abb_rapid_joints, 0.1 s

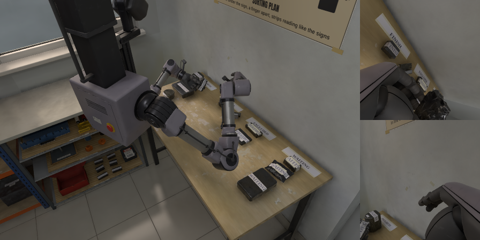R joints 17 41 129 59 -67 43, 532 -251 318, 22 65 -72, 96 -1 28, 96, tips 15 -12 123, 26 106 124, 5 106 125, -11 40 66, -27 38 60. L joints 35 -11 82 63 -95 71, 566 -56 228, -40 -90 16, -58 39 71, 23, tips 15 -25 125, 22 -64 125, 5 -63 126, -11 -40 64, -27 -37 59. Torso joints 390. Base. Camera -483 -772 1075, 57 50 -66, 60 -80 -9
T_ROB_R: MoveAbsJ [17.1,40.7,128.6,59.1,-67.3,43.4], vmax, fine, tool0;
T_ROB_R: g_MoveTo 96.0;
T_ROB_R: Set_thumb [14.8,-11.9,122.8];
T_ROB_R: Set_index [25.9,105.7,124.3];
T_ROB_R: Set_middle [5.0,106.1,125.2];
T_ROB_R: Set_ring [-11.3,40.1,65.7];
T_ROB_R: Set_little [-27.1,37.9,59.5];
T_ROB_L: MoveAbsJ [34.6,-10.8,82.2,62.7,-95.1,71.0], vmax, fine, tool0;
T_ROB_L: g_MoveTo 23.3;
T_ROB_L: Set_thumb [14.6,-25.3,124.9];
T_ROB_L: Set_index [22.0,-64.0,125.3];
T_ROB_L: Set_middle [5.0,-63.3,125.5];
T_ROB_L: Set_ring [-11.4,-40.3,64.5];
T_ROB_L: Set_little [-27.0,-37.5,58.7];
Set_torso [390.2];
Set_base [0.0,0.0,0.0];

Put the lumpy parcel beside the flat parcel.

T_ROB_R: MoveAbsJ [18.0,39.7,128.4,59.1,-67.7,47.6], vmax, fine, tool0;
T_ROB_R: Set_thumb [14.9,-11.9,122.8];
T_ROB_R: Set_index [26.1,105.7,124.5];
T_ROB_R: Set_middle [5.0,106.3,125.1];
T_ROB_R: Set_ring [-11.5,40.1,65.4];
T_ROB_R: Set_little [-27.4,38.0,58.9];
T_ROB_L: MoveAbsJ [38.6,-15.0,72.6,66.3,-95.1,77.4], vmax, fine, tool0;
T_ROB_L: g_MoveTo 8.6;
T_ROB_L: Set_thumb [14.9,-28.2,124.1];
T_ROB_L: Set_index [22.0,-62.4,124.8];
T_ROB_L: Set_middle [5.0,-62.8,124.7];
T_ROB_L: Set_ring [-11.4,-40.4,63.9];
T_ROB_L: Set_little [-27.0,-37.5,58.8];
Set_base [-0.1,-0.2,0.0];
